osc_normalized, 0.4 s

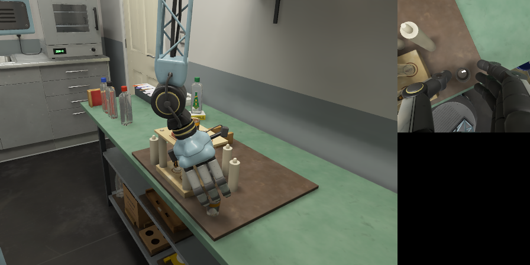R 374 -505 101, 24 -33 -91, -74 -67 5, 53, tips 0 -39 176, 30 37 178, 0 37 178, -30 37 178. Base. Camera -187 -835 550, 76 51 -40, 57 -82 2

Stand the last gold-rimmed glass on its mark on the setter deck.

[0.002, -0.001, -0.219, 0.000, 0.000, 0.000, 0.31, 0.000, 0.000, 0.000, 0.000, 0.000, 0.000, 0.000, 0.000, 0.000, 0.000, 0.000, 0.000, 0.000, 0.000, 0.000]
